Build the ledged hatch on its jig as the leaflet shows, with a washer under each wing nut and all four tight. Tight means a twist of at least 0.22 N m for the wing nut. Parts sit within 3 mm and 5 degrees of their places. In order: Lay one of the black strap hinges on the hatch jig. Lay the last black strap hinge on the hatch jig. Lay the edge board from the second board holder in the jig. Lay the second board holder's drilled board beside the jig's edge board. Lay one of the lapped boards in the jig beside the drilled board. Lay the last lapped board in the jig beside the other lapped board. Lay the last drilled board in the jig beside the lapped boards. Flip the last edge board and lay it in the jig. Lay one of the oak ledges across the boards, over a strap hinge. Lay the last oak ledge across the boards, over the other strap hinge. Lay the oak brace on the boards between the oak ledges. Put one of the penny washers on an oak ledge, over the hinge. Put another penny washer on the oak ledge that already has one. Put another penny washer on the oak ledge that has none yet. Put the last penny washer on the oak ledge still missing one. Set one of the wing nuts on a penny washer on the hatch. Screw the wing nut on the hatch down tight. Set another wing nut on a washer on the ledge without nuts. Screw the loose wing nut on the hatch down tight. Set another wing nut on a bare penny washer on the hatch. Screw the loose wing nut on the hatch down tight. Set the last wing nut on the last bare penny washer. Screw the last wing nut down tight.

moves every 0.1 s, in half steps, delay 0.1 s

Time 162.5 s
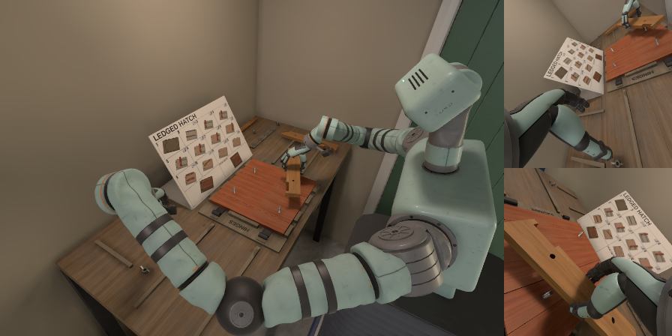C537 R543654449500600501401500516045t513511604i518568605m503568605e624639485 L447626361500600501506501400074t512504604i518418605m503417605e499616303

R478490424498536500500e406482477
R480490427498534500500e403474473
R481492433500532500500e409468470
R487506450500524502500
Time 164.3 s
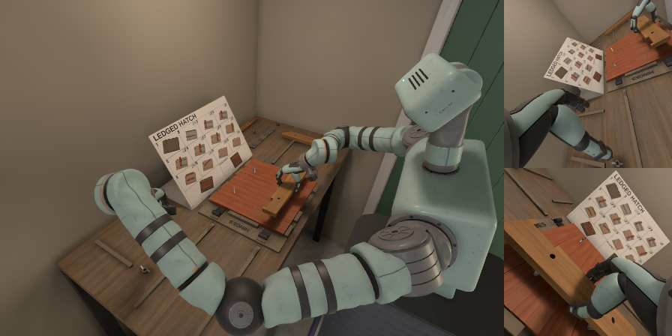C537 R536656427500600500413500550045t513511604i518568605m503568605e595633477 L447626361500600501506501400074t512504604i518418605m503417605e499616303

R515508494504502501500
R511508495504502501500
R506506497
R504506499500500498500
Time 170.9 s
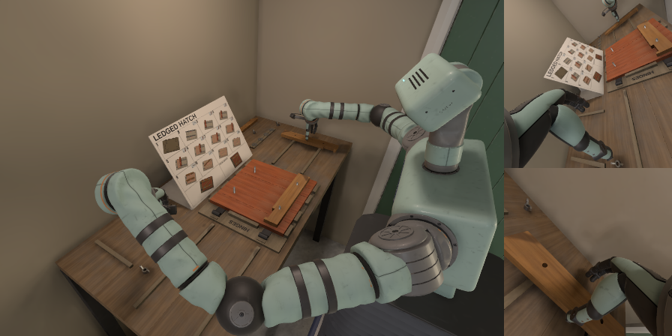C537 R576666537500600500552500585063t512501605i518577606m504577605e635617493 L447626361500600501506501400074t512504604i518418605m503417605e499616303

R502524498
R503520496500498500500
R500510498
hold
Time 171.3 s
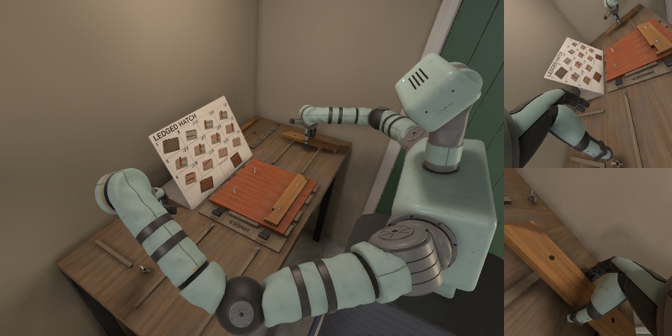C537 R575672537500600500552500586063t512501605i518577606m504577605e635620493 L447626362500600501506501400074t512504604i518418605m503417605e499616303

R502496498
Rt500502500i500498500m500497500
Rt500504500i500496500m500495500
Rt500504500
Rt500504500i500496500m500495500
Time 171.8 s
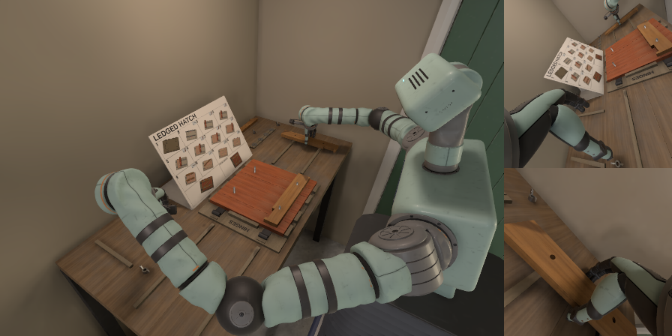C537 R575672537500600500552500586058t513503605i518575606m504574605e635621493 L447626362500600501506501400074t512504604i518418605m503417605e499616303

Rt500504500i500496500m500495500
Rt500504500i500496500m500495500
Rt500504500i500496500m500495500
Rt500504500i500496500m499500500
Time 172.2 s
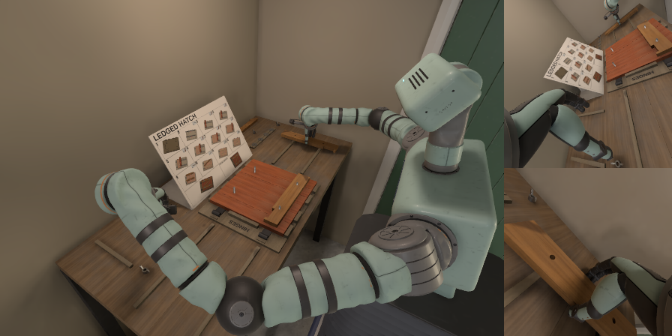C537 R575672537500600500552500586050t513507605i518571606m504569605e635621493 L447626362500600501506501400074t512504604i518418605m503417605e499616303

Rt500499500i500496500
Rt500501500i500500499m500499500
Rt500508499i500495499m500496499
Rt501517498i500491499m500493499
Rt501522496i500487498m500492498
Rt501521497
Rt501522496i499486498m500491498
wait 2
Ri500486498
hold
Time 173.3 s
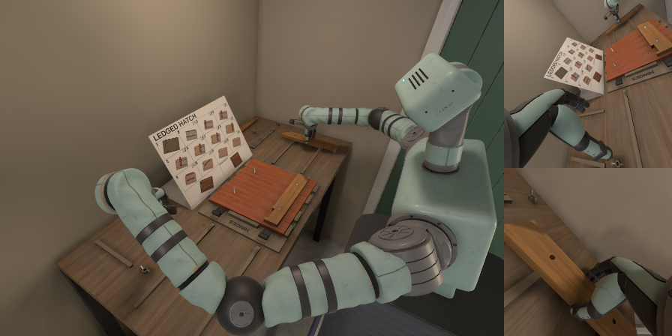C537 R575672537500600500552500586045t512510604i517567605m503567605e635621493 L447626362500600501506501400074t512504604i518418605m503417605e499616303

R501496496
hold
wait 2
R491476489500494500500
R479458475500488500500
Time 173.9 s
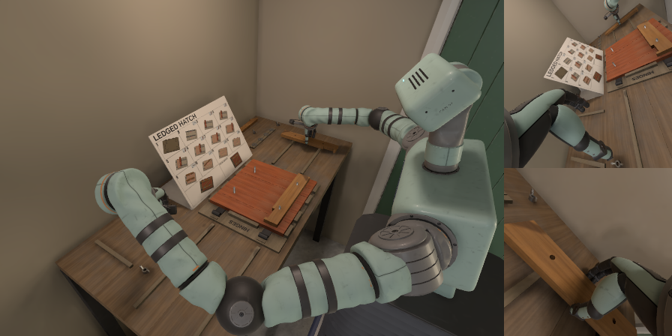C537 R575672536500600500552500586045t512510604i518567605m503567605e635621493 L447626362500600501506501400074t512504604i518418605m503417605e499616303

R463462457500478500500
R447472440500468500500
R439478431500464500500
R437480431500464500500
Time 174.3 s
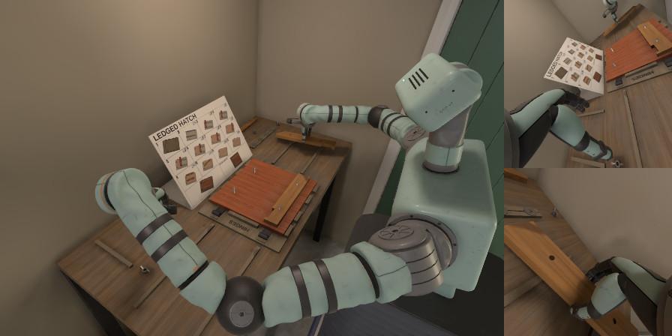C537 R567666528500600500537500593045t512510604i518567605m503567605e633619493 L447626362500600501506501400074t512504604i518418605m503417605e499616303

R439480431498464502500e465518493
R441480431498464502500
R438480433500464500500
R438480433500464500500
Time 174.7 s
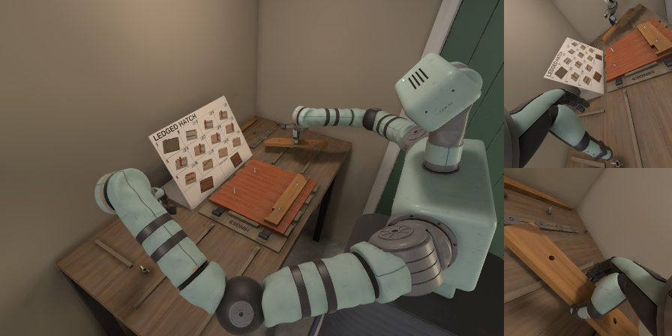C537 R553662512500600500509500600045t512510604i518567605m503567605e626621492 L447626362500600501506501400074t512504604i518418605m503417605e499616303

R439478431500464502500
R441480431500464502500
R441480431498464500500
R440480433498464500500
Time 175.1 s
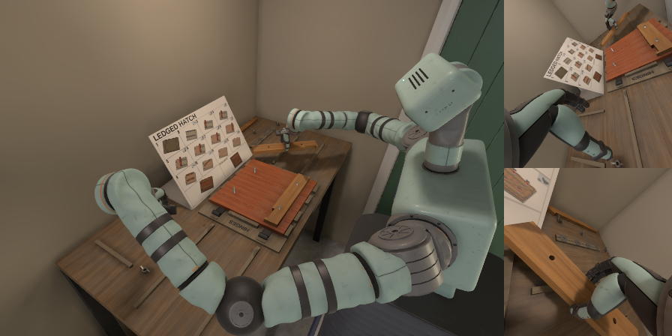C537 R540659499500600501485499599045t512510604i518567605m503567605e617623490 L447626361500600501506501400074t512504604i518418605m503417605e499616303

R440480433500464502500
R441480431500464502500
R439478431500464500500
R438480433500464500500
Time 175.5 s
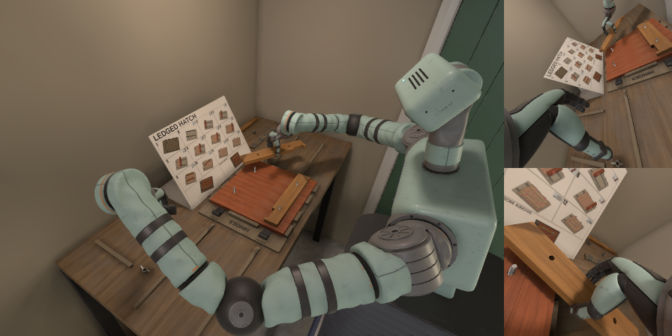C537 R525655483500600500455500589045t512510604i518567605m503567605e606624486 L447626361500600501506501400074t512504604i518418605m503417605e499616303

R440480435500464502500
R442480434498464502500
R442480434498464502500
R440482433500464502500
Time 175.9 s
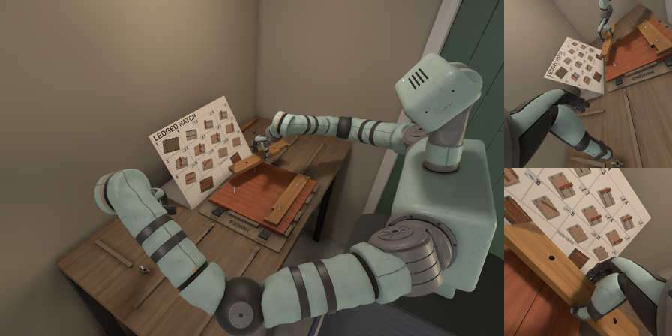C537 R511651468501600500432500573045t512510604i518567605m503567605e594624479 L447626361500600501506501400074t512504604i518418605m503417605e499616303

R442492436500464502500
R447504440500468502500
R467524461500480502500
R490536485500492502500
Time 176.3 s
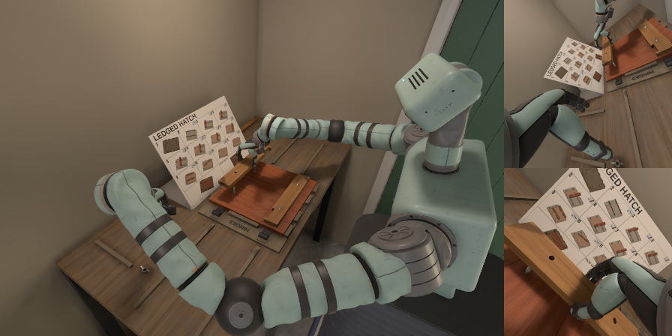C537 R497650453501600501415500553045t512510604i518567605m503567605e584624471 L446626361500600501506501400074t512504604i518418605m503417605e499616303

R502524498
R504504503
hold
hold
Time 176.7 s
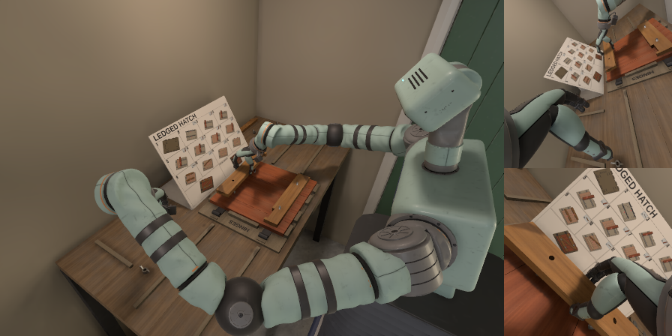C537 R495656451500600501413500549045t512510604i518567605m503567605e583627470 L447626361500600501506501400074t512504604i518418605m503417605e499616303

hold
hold
R504498503
R506498503
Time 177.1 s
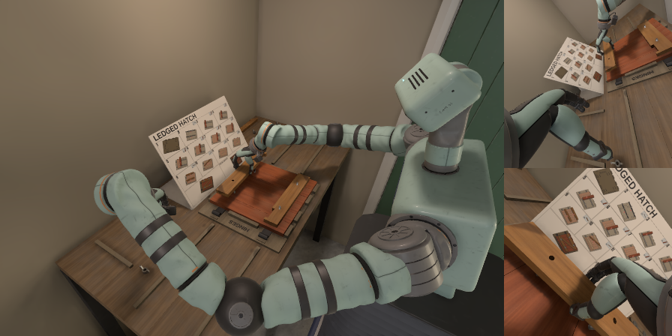C537 R495656451500600501413500550045t512510604i518567605m503567605e583627470 L446626361500600501506501400074t512504604i518418605m503417605e499616303

hold
hold
hold
R506500499496502501500
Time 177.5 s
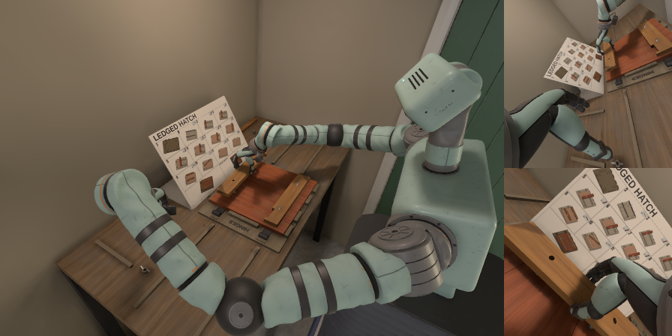C537 R496656451500600500413500550045t512510604i518567605m503567605e584627470 L447626361500600501506501400074t512504604i518418605m503417605e499616303

R510506497494504501500
R508508499
R506506499500502502500t502522496i499486498m501491498
R504506499
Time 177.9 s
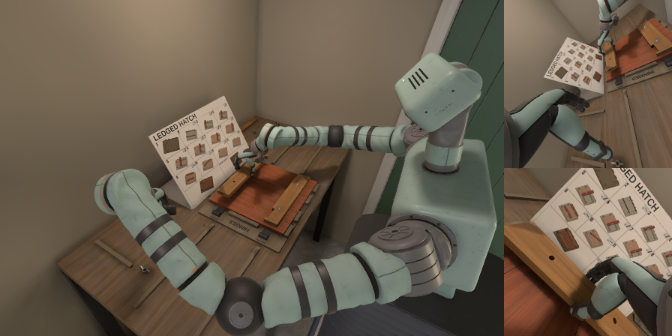C537 R497658451500600498414501551045t512510604i518567605m503567605e585628470 L447626361500600501506501400074t512504604i518418605m503417605e499616303

R502506500
R502506498
R503504496
R504500499
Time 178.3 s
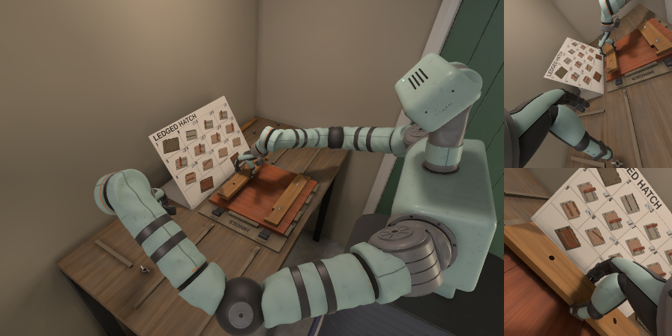C537 R497660451499600498414500552045t513510604i517567605m504567605e585630470 L446626361500600501506501400074t512504604i518418605m503417605e499616303

R506500501
R506500503
R503500504
R499496504
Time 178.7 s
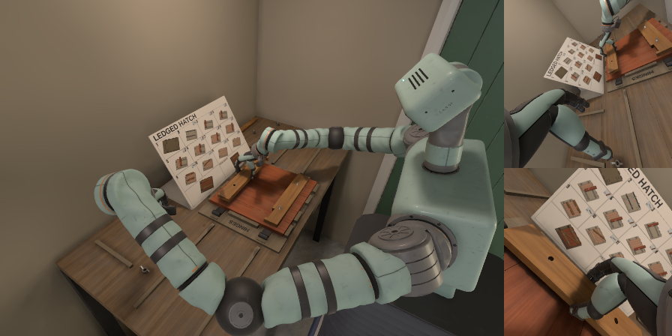C537 R497661451499600498414500552045t513510604i517567605m504567605e585630470 L446626361500600501506501400074t512504604i518418605m503417605e499616303

R498498502
R502500498
R504504499
R504512499
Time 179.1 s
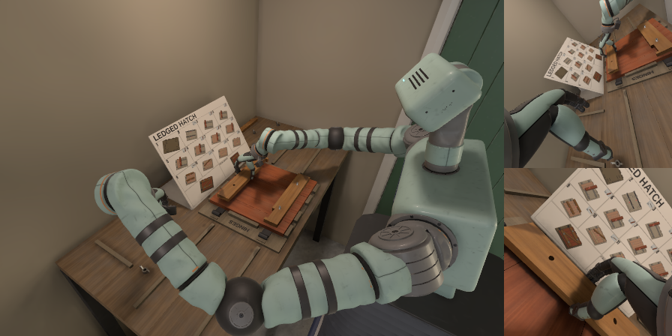C537 R496662451499600498414500552045t513510604i517567605m504567605e585630470 L447626361500600501506501400074t512504604i518418605m503417605e499616303

R504518499
R504518501
R502512502500498500500t502517498i500490499m500494499
R502504500t500506500i500497500m500498500
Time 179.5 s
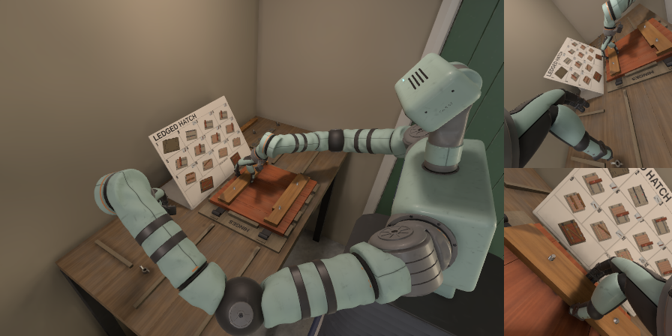C537 R497666451499600498414500551045t513510604i517567605m504567605e586633469 L447626361500600501506501400074t512504604i518418605m503417605e499616303

Rt500499500i500501500m500501500
Rt500499500i500501500m500501500
Rt500499500i500502500m500502500
Rt500498500i500502500m500502500
Rt500495500i500506500m500506500
hold
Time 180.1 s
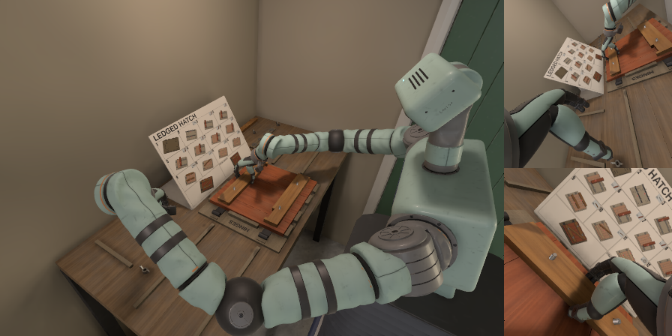C537 R496667451499600498414500551051t513507605i517570605m504570605e586633469 L447626361500600501506501400074t512504604i518418605m503417605e499616303

Rt500497500
Rt500499500
Rt500501500
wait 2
R507472505
R514450514t500503500i500498500m500497500
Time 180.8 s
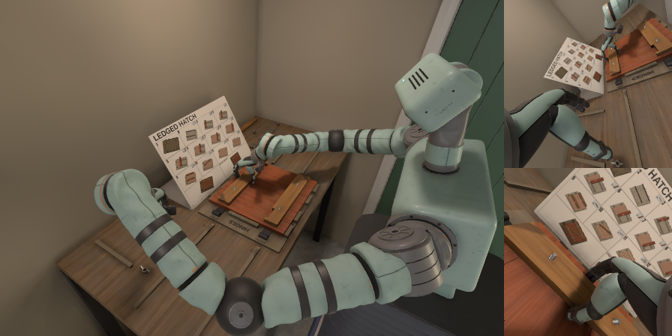C537 R496667451499600498414500551058t513504605i517575605m504575605e586633469 L447626361500600501506501400074t512504604i518418605m503417605e499616303

R533450537500504500500t500505500i500495500m500495500
R553460560500506500500t500505500m500495500
R563472573500506500500t500505500i500495500m500495500
R568480578500506498500t500503500i500498500m500499500
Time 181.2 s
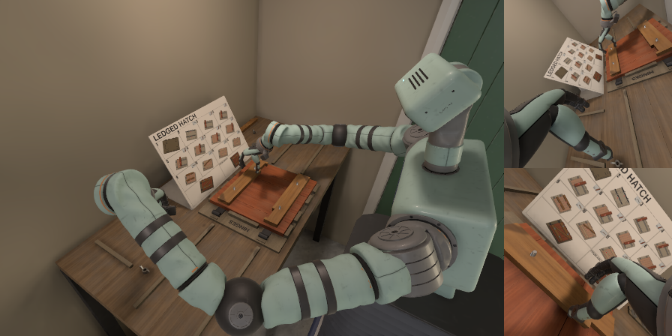C537 R503657459499600498415500553051t513508605i517571605m504571605e592629476 L446626361500600501506501400074t512504604i518418605m503417605e499616303

R568484578500506498500t500509499i500494499m500497499
R568486578500508498500t500501500i500499500m500499500
R568486578500508498500t500508499i500494499m500496499
R568484578500506500500t500497500i500502500m500500501
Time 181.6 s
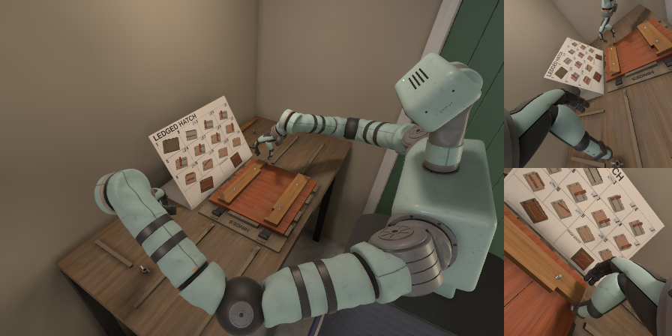C537 R517654476499600499418500557040t513514604i517566605m504567605e607627485 L447626361500600501506501400074t512504604i518418605m503417605e499616303

R568484578500506500500m500501500
R568484578500506498500
R566484578500508498500
R567484576502508498500
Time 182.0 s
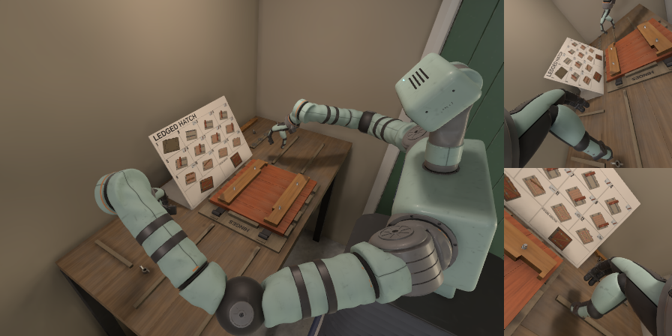C537 R532651493499600499421500561043t513512604i517567605m504568605e624623491 L447626361500600501506501400074t512504604i518418605m503417605e499616303

R567486576502506498500
R567486576500506500500
R567484576500508500500
R567484576500508498500
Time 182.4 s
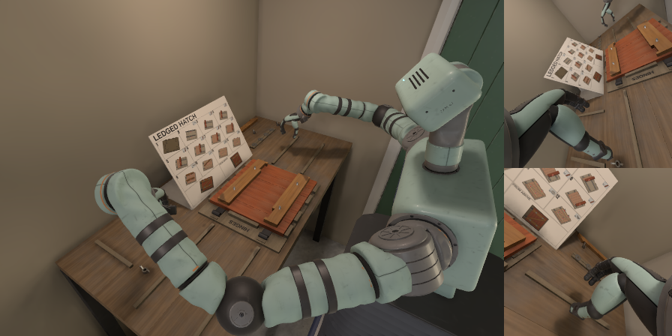C537 R547648511499600499424500565044t513511604i517568605m504568605e639617493 L447626361500600501506501400074t512504604i518418605m503417605e499616303

R567484576502506498500
R563484571502506500500
R551488555500506500500
R535490539
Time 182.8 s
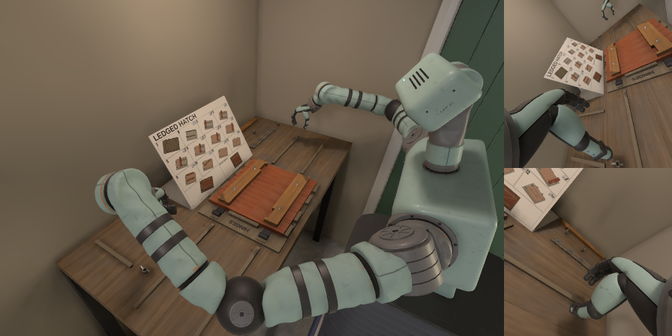C537 R561645528499600500427500569044t513511604i517568605m504568605e650611493 L447626362500600501506501400074t512504604i518418605m503417605e499616303

R517492521
hold
R503498496
hold
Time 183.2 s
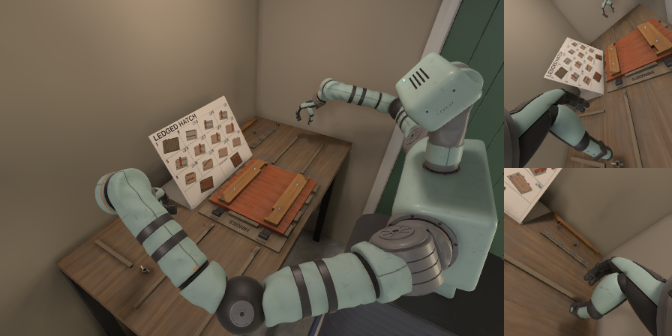C537 R565645533500600499428500570044t513511604i517568605m504568605e652610492 L447626362500600501506501400074t512504604i518418605m503417605e499616303

R502496498 B500499501
B505494507
B514484518
B524473530
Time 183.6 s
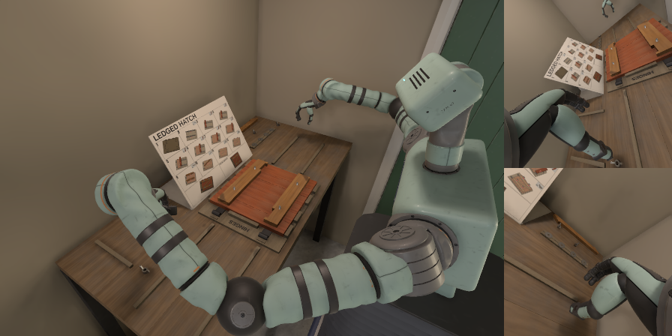C537 R564644533500600500428500569044t513511604i517568605m504568605e651609494 L447625360500600501507501400074t512504604i518418605m503417605e500616303

B531464539
B535460544
B537459546
B535461544
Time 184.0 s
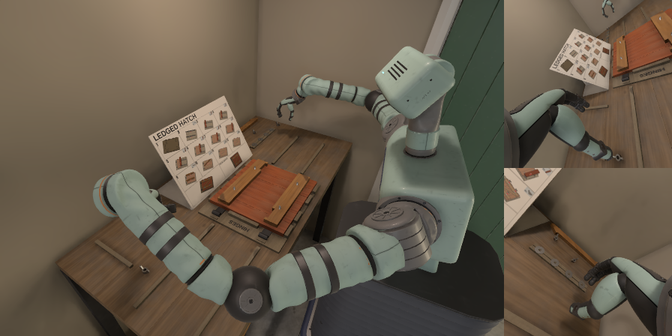C537 R544645544500600499421500562044t513511604i517568605m504568605e631610515 L444626361501600501517501401074t512504604i518418605m503417605e502616309

B529467538
B521476527
B512486515
hold
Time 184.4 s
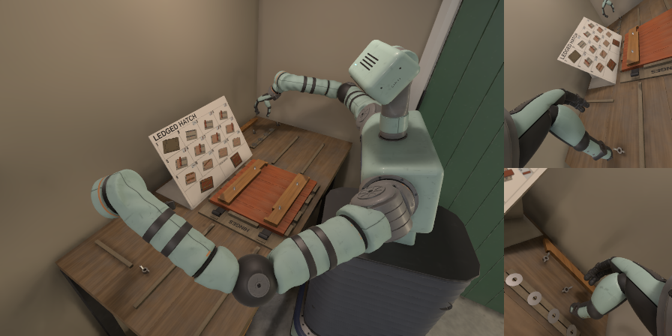C537 R517645554500600499414501552044t513511604i517568605m504568605e610609534 L440626360500600500529500404074t512504604i518418605m503417605e505616314

hold
hold
hold
hold
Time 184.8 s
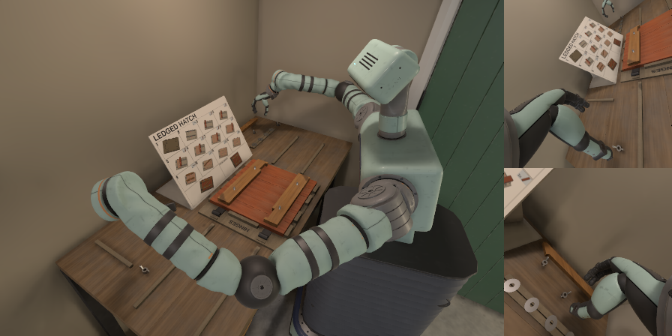C537 R514644553500600500413500550044t513511604i517568605m504568605e608609535 L441625358500600501530501405074t512504604i518418605m503417605e505616314

hold
hold
hold
hold
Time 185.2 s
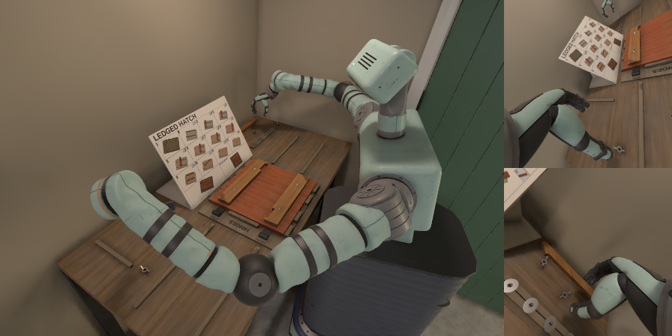C537 R513645554500600499414500550044t513511604i517568605m504568605e608609535 L440626359500600501530500405074t512504604i518418605m503417605e505616314

hold
R483512510
R463526523
R443538535
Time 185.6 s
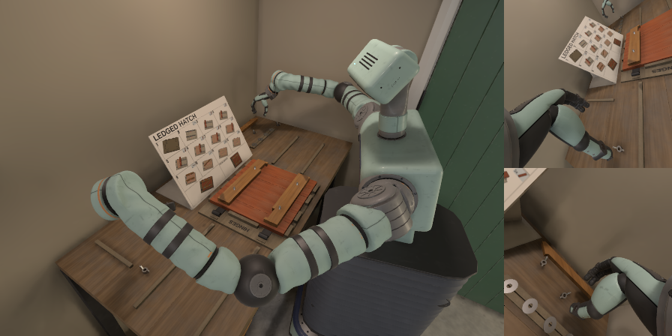C537 R512646555500600499414500550044t513511604i517568605m504568605e606611535 L440626358500600501530501405074t512504604i518418605m503417605e505616314

R432546541
R430550541
R434550538
R454546524504500501500
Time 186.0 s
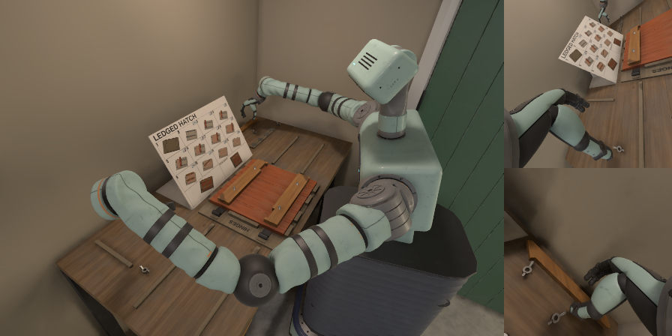C537 R498656564500600498413501550044t513511604i517568605m504568605e588620531 L440626359500600501530500405074t512504604i518418605m503417605e505616314

R478538511
R493522505
Rm500506500
Rm500507500
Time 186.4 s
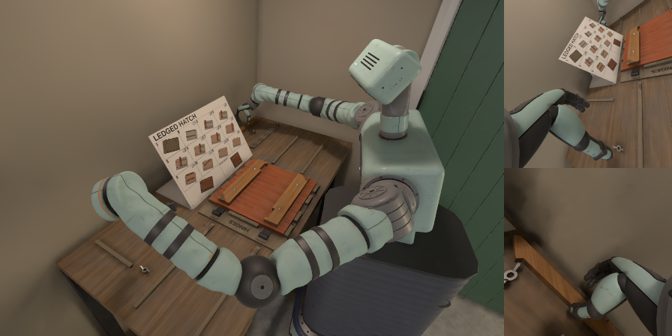C537 R492664567499600500413499550042t513511604i517568605m504563605e579624527 L441625358500600501530501405074t512504604i518418605m503417605e505616314

Rm500508500
R496508503m500509500
R493522505m499510500
R491538505m499511500
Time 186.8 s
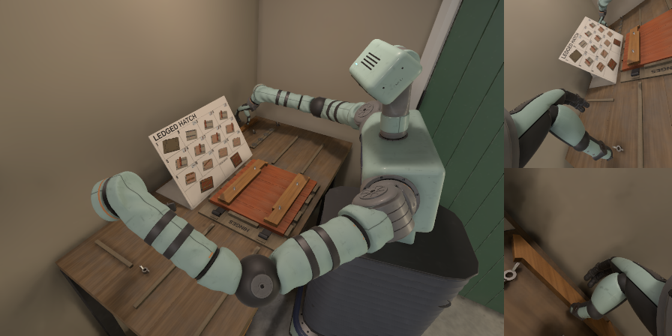C537 R491664567499600501414498550041t513511604i517568605m504562605e580624527 L440626358500600501530501405074t512504604i518418605m503417605e505616315

R491544507m499513500
R491544507m500514500
R491540507m500516500
R493536507t500503501i500497501m500503501
